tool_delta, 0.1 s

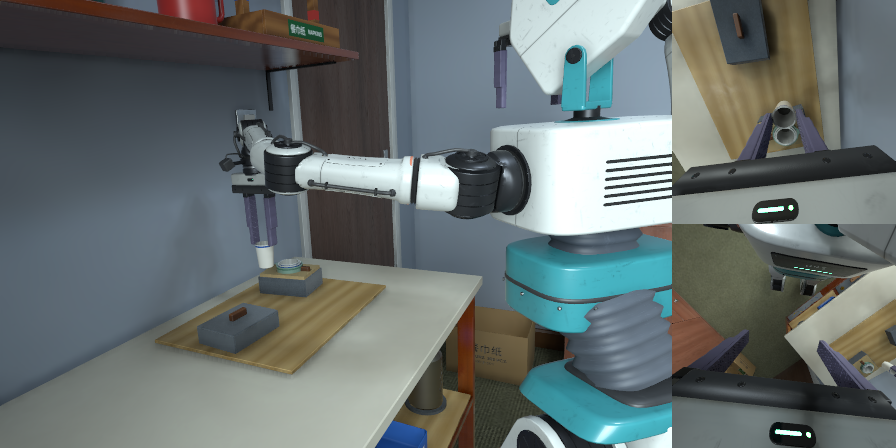R 430 -8 1072, 0 100 0, -97 0 -24, 128. L -197 280 1112, 0 100 0, -85 1 52, 44. Base. Camera 1246, -1 22 98, 100 7 0

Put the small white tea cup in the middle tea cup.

R500500500 L451495490500500500492 B500500500
